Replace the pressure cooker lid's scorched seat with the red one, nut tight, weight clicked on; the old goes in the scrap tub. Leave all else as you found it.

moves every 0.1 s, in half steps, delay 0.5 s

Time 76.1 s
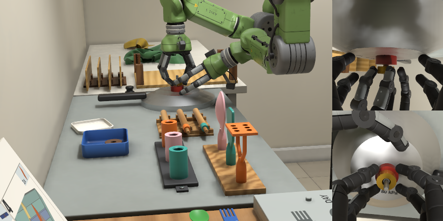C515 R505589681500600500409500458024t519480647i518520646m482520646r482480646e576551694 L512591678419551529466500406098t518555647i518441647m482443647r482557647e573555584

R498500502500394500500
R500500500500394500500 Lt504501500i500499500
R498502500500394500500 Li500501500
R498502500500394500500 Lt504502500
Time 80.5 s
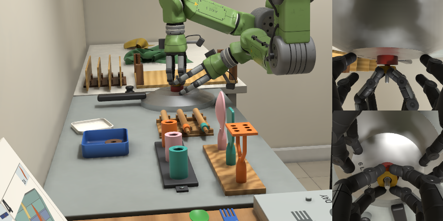C515 R505589681500600500466500406004t519490645i518510644m482510644r482490644e577549694 L512591679419551530466500406098t519558646i518444647m482443647r482557647e573555584

R498500500500614500500t500504498i500493497m500493497r500508497
R498498500500614500500t500500499i500499499m500499499r500502499
R498500500500596500500t500493501i500506501m500506501r500494501
R498500500500554500500t499491502i500509502m500509502r500490502 Lt504497501
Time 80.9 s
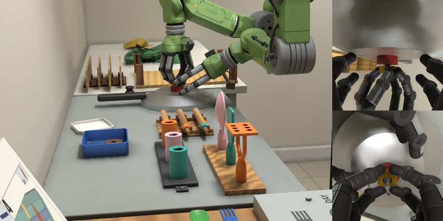C515 R505589681500600500407500462004t519490645i518510644m482510644r482490644e576551694 L512591679419551530466500406098t519558646i518443647m482443647r482557647e573555584

R498500500500518500500t499491502i500510502m500510502r500490502
Rt500495501i500507502m500508502r500492502 Lt503497501
Rt500499500i500503501m500503501r500497501
hold
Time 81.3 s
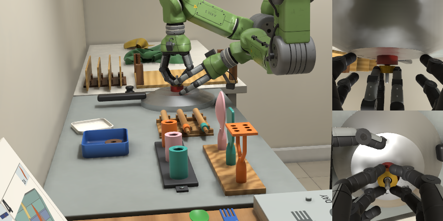C515 R505589681500600500409500542006t519489645i518511644m482511644r482489645e575553694 L512591679419551530466500406098t519558646i518443647m482443647r482557647e573555584

Ri500499500m500499500r500501500
R500502502
hold
hold
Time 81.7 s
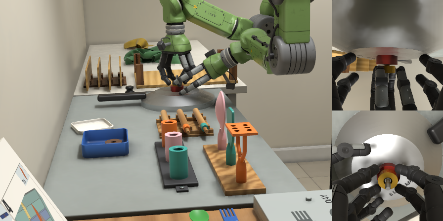C515 R505589681500600500417500555025t518480647i518520647m482521647r482479647e575553694 L512591678419551530466500406098t519557647i518443647m482443647r482557647e573555584

Li500498500
hold
Lt504499500
Lt504500500i500499500
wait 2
R500502502500454500500 Li500500501
R500502504500408500500 Lt504501500i500501500
R499502506500388500500
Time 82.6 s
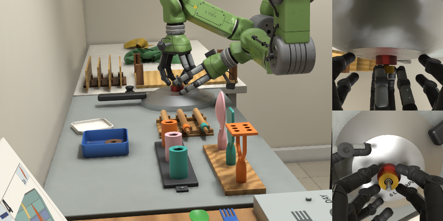C515 R505589681500600500416500555024t518480646i518520647m482520647r482480647e575553694 L512591679419551530466500406098t518556647i518442646m482443647r482557647e573555584

R497500506500388500500e506484503 Le502502496
R498500504500388500500 Lt504501500i500501501
R500500502500386500500 Lt504501500
R500502500500386498500 Li500501501
R498502500500388498500 Lt504501500
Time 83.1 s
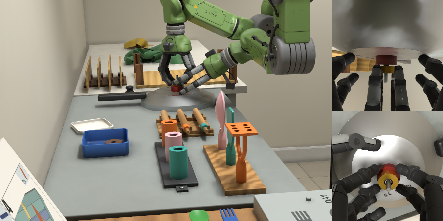C515 R505589681500600500401500516024t518480646i518520647m482520647r482480647e576553694 L512591679419551530465500406098t518556647i518442646m482443647r482557647e573555584

R498500500500388500500
R498500502500388500500 Lt504502500i500502501
R498500502500386500500
R498502502500386500500
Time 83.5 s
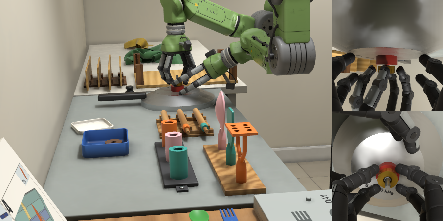C515 R505589682500600500421500438024t518480646i518520647m482520647r482480647e577550694 L512591679419551530465500406098t518556647i518442646m482443647r482557647e573556584

R500502500500388500500
R498502500500388500500
R498502500500388500500
R498500502500386500500
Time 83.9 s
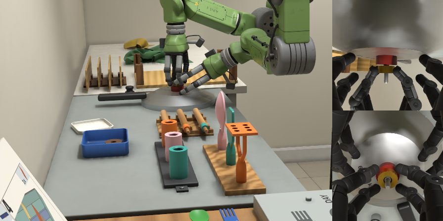C515 R505589682500600500492500400024t518480646i518520647m482520647r482480647e578547695 L512591679419551530465500406098t518557647i518442646m482443647r482557647e573556584

R500500502500386500500
R498500502500388500500
R498502500500388500500
R498502500500388500500e504478500 Le502502498
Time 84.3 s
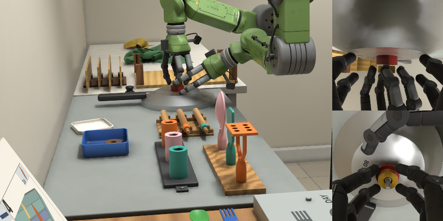C515 R505589682500600500568500426024t518480646i518520647m482520647r482480647e579544695 L512591679419551530465500406098t518557647i518443646m482443647r482557647e573556584

R498502500500386500500 Li500501501
R498500502500386500500t500502500i500497500m500497500r500504500
R498500502500388500500t500505500i500495500m500495500r500506500
R498500502500388500500i500495500m500495500
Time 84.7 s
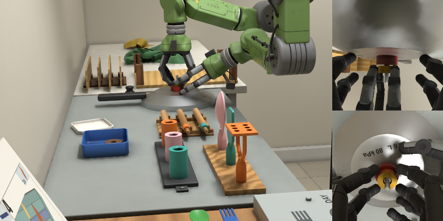C515 R505589682500600500600500500024t518480646i518520647m482520647r482480647e579541695 L512591679419551530465500406098t518557647i518443646m482443647r482557647e573556584

R498502500500386500500t500505500i500495500m500495500r500506500 Li500501501
R498502500500394500500t500501500i500498499m500498499r500503499
R498500502500432500500t500504498i500493497m500493497r500508496
Rt500507497i500489495m500489495r500513494
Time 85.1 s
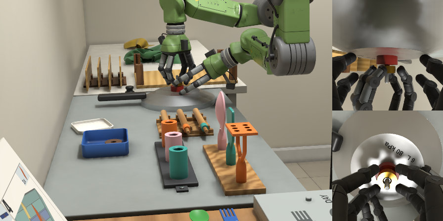C515 R505589682500600500568500573021t518481646i518519647m482519647r482481647e580537695 L512591679419551530465500406098t518557647i518443647m482443647r482557647e573556584

Rt500508496i500487495m500487495r500514494
R498500502500508500500t500508497r500513495
R498500502500546500500
R498500500500588500500
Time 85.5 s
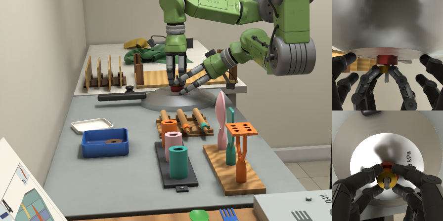C515 R505589682500600500498500600012t518486646i518514646m482514646r482486647e580534695 L512591679419551530465501406098t518557647i518443647m482443647r482557647e573556584

R498500500500610500500t499505498i500492497m500494497r500509496
R498500502500614500500t499506498i500491496m500492497r500511496 Lt504500501
R498500502500616500500t499507497i500490495r500512495
R498500502500614500500m500491496
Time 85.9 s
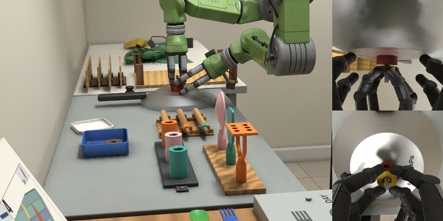C515 R505589682500600500499500600005t519488645i518510645m482509644r482490645e580535695 L512591679419551530465501406098t518557647i518443647m482443647r482557647e573556584

R498502502500614500500t500508497i500489496m500490496r500513495 Lt504501500
R498500502500614500500
R498500502500614500500 Lt504501499i500502500
R498502502500614500500
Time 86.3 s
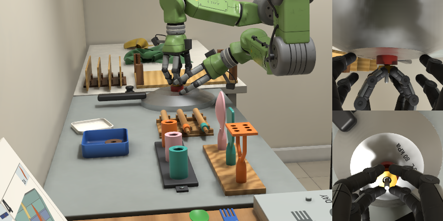C515 R505589682500600500570500572005t519489645i518509645m482509644r482490645e580539695 L512591679419551530465500406098t518557647i518443647m482443647r482557647e573556584

R498502502500614500500
R498502502500616498500
R498502502500616498500 Lt504502500
R498502502500614500500 Li500503501
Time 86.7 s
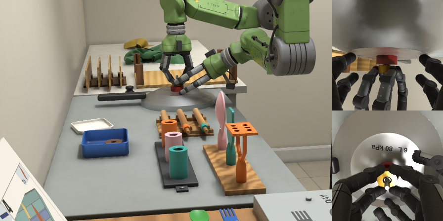C515 R505589682500600500600500497004t519490645i518510645m482509644r482490646e579542695 L512591679419551530465500406098t518556647i518442647m482443647r482557647e573556584

R498502502500614500500
R500502502500614500500
R500502502500614500500
R498502502500614500500
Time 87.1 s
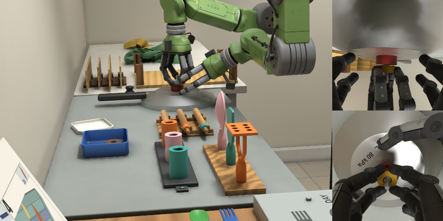C515 R505590682500600500565500424004t519490645i518510645m482509645r482491646e578545695 L512591679419551530465500406098t518556646i518442646m482443647r482557647e573556584

R498502502498614500500 Li500504501
R498502500500614500500t499506498i500489496m500491497r500510496
R500502500500614500500
R500502500500614500500i500490496 Lt504503500
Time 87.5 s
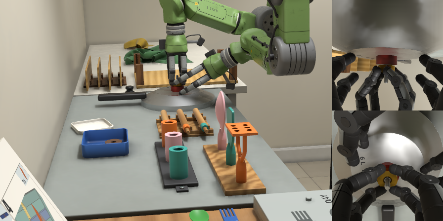C515 R505590682500600501487500401004t519490645i518510645m482509645r482491646e578548695 L512591679419551530465500406098t518556647i518442646m482443647r482557647e573556584

R498502502498614500500t499505498i500491496m500492497r500509496
R498502502500614500500t499503499i500494498m500495498r500506498 Li500504502
R498502502500614498500t500501499i500498499m500498499r500502499
R498502502500606500500t500500499i500501500m500501500r500499500
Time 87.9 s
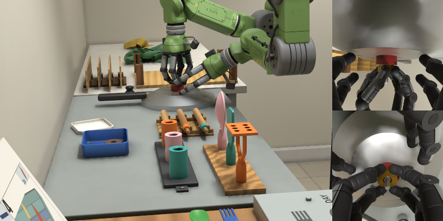C515 R505590682500600501418500443004t519490645i518510645m482509645r482491646e577551694 L512591679419551530465500406098t518557647i518443646m482443647r482557647e573556584

R498502502500568500500t500499500i500501500m500501500
R500502500500526500500t500499500i500502500m500502500r500499500
Rt500498500i500503500m500503500r500498500
Rt499494500i500507500m500507500r500493500 Lt505502500
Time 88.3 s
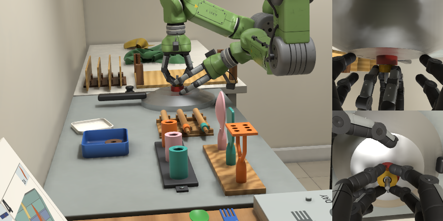C515 R505590682500600500402500522005t519490646i518510646m482510645r482490646e576553694 L512591679419551530465500406098t518557647i518443647m482443647r482557647e573556584

R498502502t499491501i500509501m500509501r500490500
Ri500509501m500509501
Rt500497500i500504500m500504501r500496500 Lt504501500
Ri500501500 Li500502500
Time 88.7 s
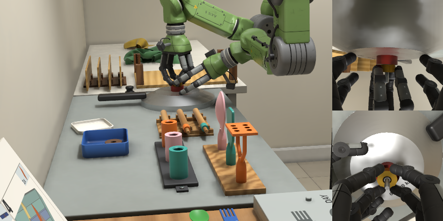C515 R505590682500600500419500559008t519488646i518512646m482511645r482489646e576553694 L512591679419551530465501406098t518557647i518443647m482443647r482557647e573556584

Rt500501500i500499500
hold
Ri500499500 Lt504500500
hold
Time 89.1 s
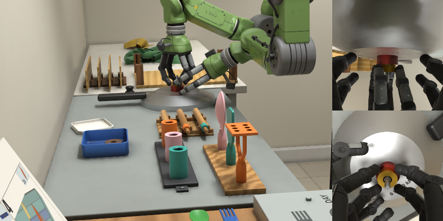C515 R505590682500600500419500559025t519479646i518521647m482520646r482480646e576553694 L512591679419551530465500406098t519558647i518444647m482443647r482557647e573556584

Lt504499500
Li500501501
R498500502500496500500
R498500500500462500500
R498500500500422500500 Lt504498500i500501501
R496500500500398500500
R496500500500394498500 Li500501500
R498502500500394498500 Lt503498500
R498500500500394500500 Li500501501
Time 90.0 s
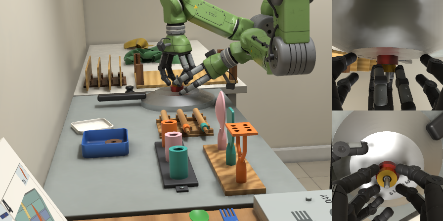C515 R505590682500600500417500555024t519480646i518520646m482520646r482479646e576553694 L512591679419551530465500406098t519558646i518444647m482443647r482557647e573556584

R498500502500392500500e506484501 Li500501501e502502498
R498500502500394500500 Lt503498501
R500502502500394500500
R500502500500394500500
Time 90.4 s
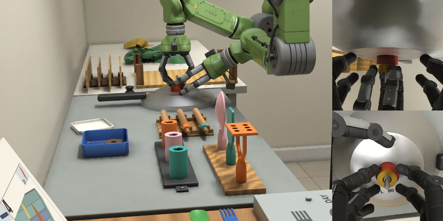C515 R505589682500600500401500486024t519480646i518520646m482520646r482479646e576551694 L512591679419551530465500406098t519557646i518443646m482443647r482557647e573556584

R498502500500394498500
R498502502500394498500
R498500502500394500500
R498500502500392500500
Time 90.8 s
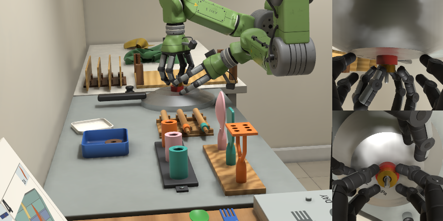C515 R505589681500600500439500421024t519480646i518520646m482520646r482479646e577549694 L512591679419551530466500406098t519557646i518443647m482443647r482557647e573556584

R498500500500392500500
R498502500500394500500
R498502502500394500500
R498502502500394500500
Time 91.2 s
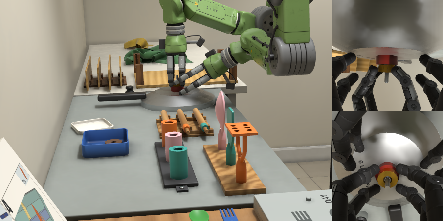C515 R505589682500600500512500401024t519480646i518520646m482520646r482479646e578546695 L512591679419551530466500406098t518557646i518443647m482443647r482557647e573556584

R498500502500394500500 Lt504499501
R498500500500394500500t500502500i500498500m500498500r500501500
R498500500500392500500t500504500i500495500m500496500r500504500
R500502500500392500500t500504500m500496500
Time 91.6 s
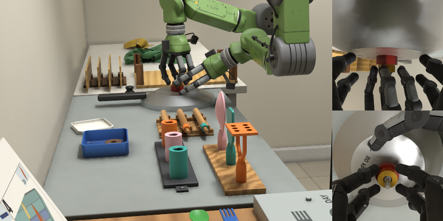C515 R505589681500600500579500438024t519480646i518520646m482520646r482479646e579544695 L512591679419551530466500406098t518557647i518443647m482443647r482557647e573556584

R498502502500394500500t500504500i500495500m500496500r500504500
R498502502500400500500t500504500i500495500m500496500r500504500
R498500502500432500500t500504500i500495500m500496500r500504500 Li500502501
R498500502500472500500t500504500i500501500m500496500r500504500 Lt504499500
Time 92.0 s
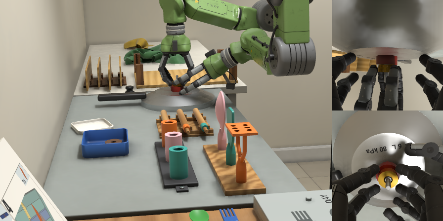C515 R505589681500600500599500511022t519481646i518519646m482520646r482480646e579541695 L512591679419551530466500406098t518557647i518443647m482443647r482557647e573556584

Rt500504500i500501500m500499500r500504500
R498502500500506500500t500499500m500501500r500504500
R498502500500542498500t500499500r500505500
R498502502500584498500r500505500 Lt504500500
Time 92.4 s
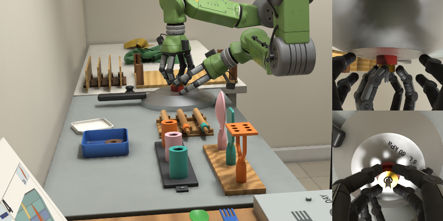C515 R505590682500600500566500575012t519487646i518514647m482515646r482485646e580538695 L512591679419551530465500406098t518557647i518443647m482443647r482557647e573556584

R498502502500608500500r500505500e500510500
R498502502500612500500t500503499i500495499m500496499r500503499
R500502502500612500500t500507497i500490496m500490496r500508496
R498502502500614500500t500511495i500485493m500485494r500513493 Li500503501
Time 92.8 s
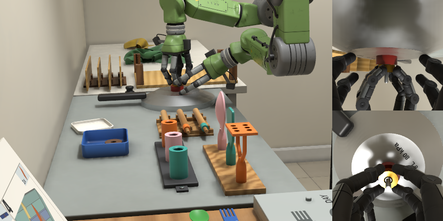C515 R505589681500600500565500576010t519488647i518515647m482515647r482488647e579539695 L512591679419551530465500406098t518557647i518443647m482443647r482557647e573556584

R498500500500614500500i500486494r500514493 Lt504500499i500503500
R498500500500614500500t499509496i500486494
R498500500500612500500m500490496
R498500500500612500500r500512494 Lt504500500i500503501
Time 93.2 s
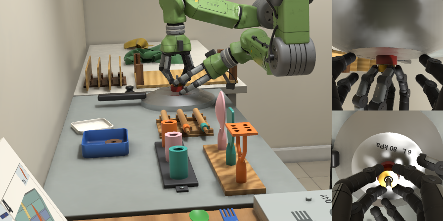C515 R505590682500600500600500510010t519488647i518514647m482513646r482492647e579541695 L512591679419551530465500406098t518556647i518442647m482443647r482557647e573556584

R498500500500612500500
R498500500498614500500 Lt504500501
R498500500498614500500
R498500500500610500500 Lt504499501
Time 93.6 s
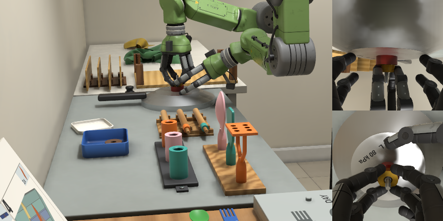C515 R505590682500600500574501433006t519490646i518512646m482510645r482493646e579545695 L512591679419551530465500406099t518557646i518443646m482443647r482557647e573556584

R498500500500594500500
R498498500500576500500
R498498500500564498500
R498500500500562500500t499506498i500491497m500494498r500508496
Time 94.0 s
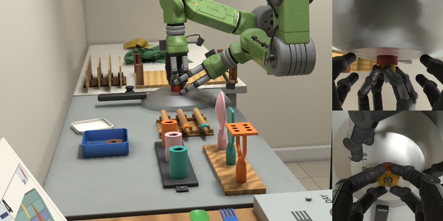C515 R505590682500600500501500400005t519490646i518512646m482510645r482493646e578548695 L512591679419551530465500406099t519558646i518443646m482443647r482557647e573556584

R498500502500562500500r500509496 Lt504498501i500502502
R498498502498562500500r500508496
R498500502498562500500r500509496 Lt503497501
R498500500500558500500 Li500501501
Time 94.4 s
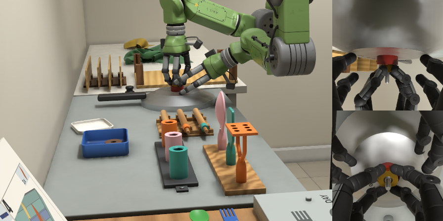C515 R505590682500600501441500419005t519490646i518512646m482510645r482493646e577549694 L512591679419551530465500406098t519558646i518444646m482443647r482557647e573556584

R498500500500538500500 L499532492
R498500500500516500500t500508496i500490495m500491496r500510495 Lt504497500
Rt500509496i500488495m500489496r500512495
Rt500510496i500487494m500489495r500513494
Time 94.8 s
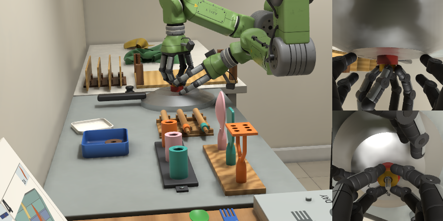C515 R505590682500600500412500453006t519490646i518512646m482511646r482492646e577551694 L512591679419551530465500406098t519558647i518444647m482443647r482557647e573556584

R498500500500502500500 Li500500499
R498500500500526500500t499509496 Li500500499
R498500500500554500500 Lt504496500
R498498502500568500500 Li500500501
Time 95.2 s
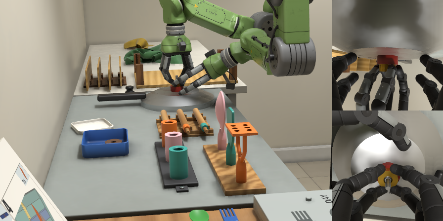C515 R505590682500600500403500475006t519490646i518512646m482510646r482493646e576551694 L512591679419551530465501406098t518558647i518444647m482443647r482557647e573556584

R498498502500572500500
R498498502500572500500 Li500500501
R498498502500570500500 Lt504496500i500500501
R498498502500546500500
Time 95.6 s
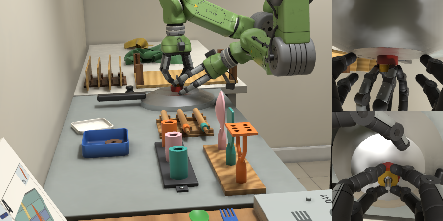C515 R505590681500600500401500487005t519490646i518511646m482510645r482493646e576552694 L512591679419551530466500406098t518558647i518444646m482443647r482557647e573556584

R498498502500520500500
Lt504496501i500500501
hold
Rt500508496i500491496m500491496r500509495
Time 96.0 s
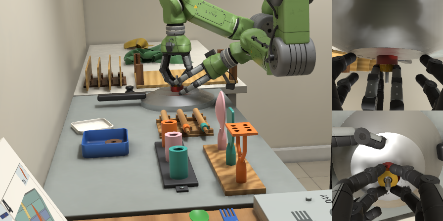C515 R505590681500600500407500537005t519490646i518511646m482510645r482493646e576553694 L512591679419551530465501406098t518557646i518443646m482443647r482557647e573556584

R498498502500506500500t500503499i500496499m500497499r500504499 Lt504496501
Rt500499500i500501500m500501500r500499500
Rt500499500m500501500
Rt500498500i500503500m500501500r500498500
R498500500t500498500i500502500m500502500r500498500
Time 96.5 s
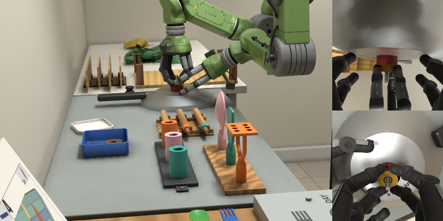C515 R505590681500600500412500548005t519489646i518511646m482511646r482493646e576553694 L512591679419551530465501406098t518557646i518443647m482443647r482557647e573556584

Rt499496500i500504500m500505500r500493500
Rt499491500i500509500m500508501r500486500 Lt504495501i500499501
Rt499491500i500509500r500484500
Rt500495500i500504501r500486500
R500500502t500499500i500501500m500503500r500496500 Lt504495500
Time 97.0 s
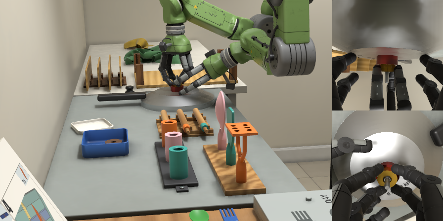C515 R505590682500600500413500550012t519486647i518514646m482513646r482491646e576553694 L512591679419551530465501406098t518558647i518443647m482443647r482557647e573556584

R498480504t500501500r500502500
R496458504 Lt504496500
R481450512500490500500t500501500 Li500499500
R461458526500478500500
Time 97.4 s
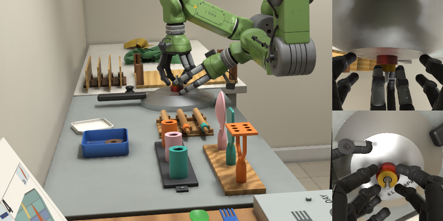C515 R505589681500600500414500550029t518477647i518522646m482520647r482476646e576553694 L512591679419551530465501406098t518557647i518443647m482443647r482557647e573556584

R434480542498468500500e447458507 Le500502500
R415502552498458500500e433462509
R404512557500454500500
R404514559500452502500
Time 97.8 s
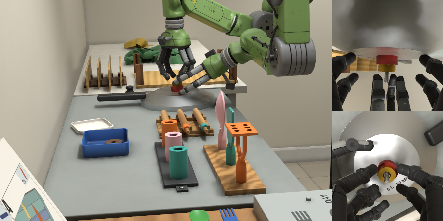C515 R503582682500600500412500548028t518478647i518522646m482522646r482478646e574548694 L512591679419550530465501406098t518557647i518443647m482443647r482557647e573556584

R404518557500452502500
R408522555500454502500
R423522547500462502500
R442520535500472504500
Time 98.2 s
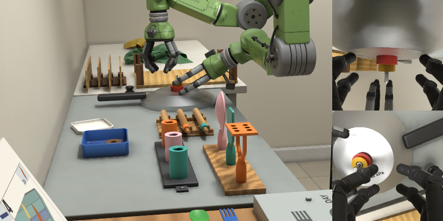C515 R487581692501600500402501522027t518478647i518522646m482522646r482478646e560540696 L512591679419550530465501406098t518557646i518443647m482443647r482557647e573556584

R468512521500484504500 Li500499500
Li500499500
R498502502 Lt505496501i500500501
Li500500501
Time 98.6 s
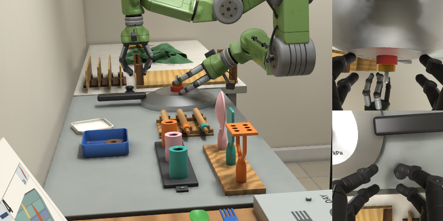C515 R469585702502600499401502490027t518478647i518522646m482522646r482478646e544534700 L512591679419551530465501406098t518557646i518443647m482443647r482557647e573556584

R500504500
R500516500
R500530500t500503500i500498500m500498500r500501500
R500542502t500505500i500496500m500495500r500504500
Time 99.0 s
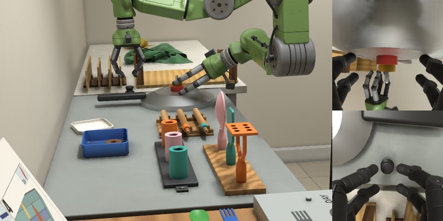C515 R465586705500600499401500483027t518478647i518522646m482522646r482478646e541532701 L512591679419551530465500406098t518557646i518443646m482443647r482557647e573556584

R500546502t500505500i500496500
R500542502t500505500i500496500m500495500r500504500
R500534502t500505500i500496500m500495500r500504500 Lt504496500
R500522500t500505500i500496500m500495500r500504500
